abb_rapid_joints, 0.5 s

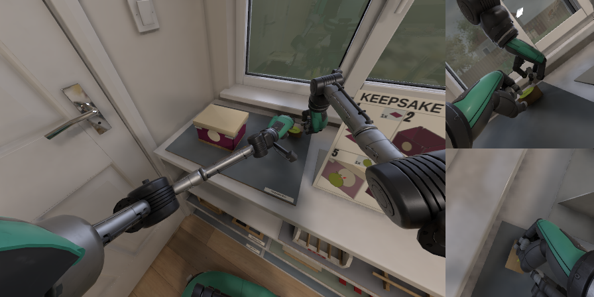R joints 82 0 -32 30 18 -84 132, 759 -133 53, 47 43 -77, -20 -80 -57, 0, tips 21 44 80, 18 45 124, 6 43 74, -10 40 66, -22 39 59. L joints 54 11 -53 73 -16 -21 54, 706 -75 50, 62 -32 -72, -63 33 -70, 8, tips 15 -30 124, 15 -63 126, 6 -43 74, -10 -40 66, -22 -40 59. Torso joints 174. Base. Camera 177 26 458, 65 24 -72, 28 -96 -6
T_ROB_R: MoveAbsJ [82.4,-0.4,-32.1,30.3,18.1,-84.0,132.1], vmax, fine, tool0;
T_ROB_R: g_MoveTo 0.0;
T_ROB_R: Set_thumb [21.3,44.1,80.4];
T_ROB_R: Set_index [18.1,45.3,123.7];
T_ROB_R: Set_middle [6.2,43.4,74.5];
T_ROB_R: Set_ring [-10.0,39.9,65.9];
T_ROB_R: Set_little [-22.1,38.6,59.5];
T_ROB_L: MoveAbsJ [54.0,10.6,-53.0,73.2,-15.8,-20.9,54.1], vmax, fine, tool0;
T_ROB_L: g_MoveTo 7.8;
T_ROB_L: Set_thumb [14.8,-30.4,124.1];
T_ROB_L: Set_index [15.3,-63.3,125.8];
T_ROB_L: Set_middle [6.1,-43.3,74.5];
T_ROB_L: Set_ring [-10.0,-40.1,66.0];
T_ROB_L: Set_little [-21.8,-39.5,59.4];
Set_torso [174.1];
Set_base [0.0,0.0,0.0];

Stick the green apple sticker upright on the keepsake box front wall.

T_ROB_R: MoveAbsJ [82.7,-0.8,-32.1,29.1,18.1,-83.4,132.0], vmax, fine, tool0;
T_ROB_R: Set_thumb [21.2,44.2,80.4];
T_ROB_R: Set_index [16.3,49.7,124.7];
T_ROB_R: Set_middle [6.3,43.7,74.8];
T_ROB_R: Set_ring [-10.0,39.9,65.8];
T_ROB_R: Set_little [-21.7,38.7,60.2];
T_ROB_L: MoveAbsJ [55.4,8.9,-52.8,70.0,-15.7,-19.9,53.9], vmax, fine, tool0;
T_ROB_L: g_MoveTo 7.7;
T_ROB_L: Set_thumb [14.6,-30.8,125.0];
T_ROB_L: Set_index [15.1,-63.7,125.8];
T_ROB_L: Set_middle [6.0,-43.2,73.9];
T_ROB_L: Set_ring [-10.0,-40.2,65.7];
T_ROB_L: Set_little [-21.4,-39.5,59.0];
